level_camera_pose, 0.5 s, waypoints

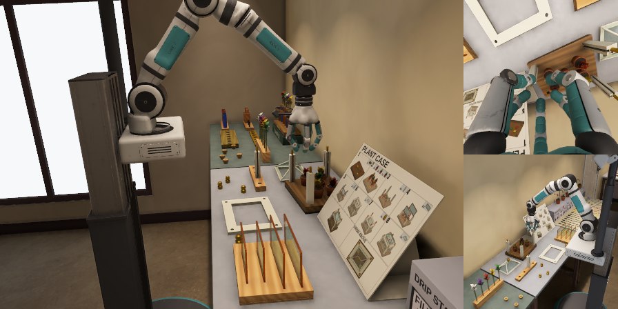R 237 374 1199, 0 100 -1, 94 1 33, 38, tips 0 -27 147, 25 -8 146, 15 21 147, -16 22 146, -26 -8 147. Base. Camera 1430, -1 31 95, 100 5 0
R559593550500600499594501533038t500500500i500500500m500500500r500500500l500500500 B500500500

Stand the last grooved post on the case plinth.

R543597578500600499561501579038i500501499
